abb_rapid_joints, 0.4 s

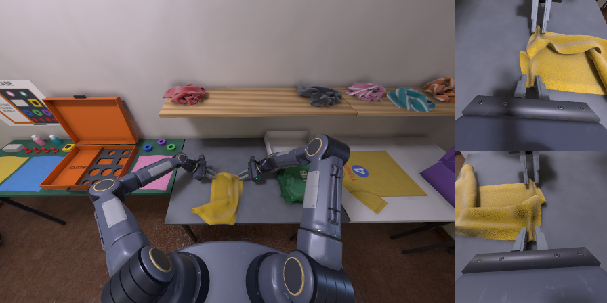R joints 11 66 1 81 39 46 -132, 532 -74 19, 0 75 -67, 100 1 1, 17. L joints 44 85 59 80 -47 49 -76, 541 83 18, 2 -74 -67, -100 -2 0, 18. Torso joints 522. Base. Head 0 48. Camera 52 1 774, 67 0 -74, 0 -100 0
T_ROB_R: MoveAbsJ [11.1,65.7,1.1,81.1,38.8,45.9,-131.9], vmax, fine, tool0;
T_ROB_R: g_MoveTo 17.1;
T_ROB_L: MoveAbsJ [44.3,84.7,59.4,79.9,-47.0,49.2,-76.2], vmax, fine, tool0;
T_ROB_L: g_MoveTo 17.7;
Set_torso [521.8];
Set_base [0.0,0.0,0.0];
Set_head [0.1,47.9];

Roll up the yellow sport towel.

T_ROB_R: MoveAbsJ [10.9,65.9,0.7,80.8,38.6,45.7,-131.5], vmax, fine, tool0;
T_ROB_R: g_MoveTo 11.1;
T_ROB_L: MoveAbsJ [44.2,84.8,59.1,79.8,-47.2,49.1,-76.1], vmax, fine, tool0;
T_ROB_L: g_MoveTo 11.5;
Set_base [0.0,0.1,0.0];
Set_head [0.3,47.9];
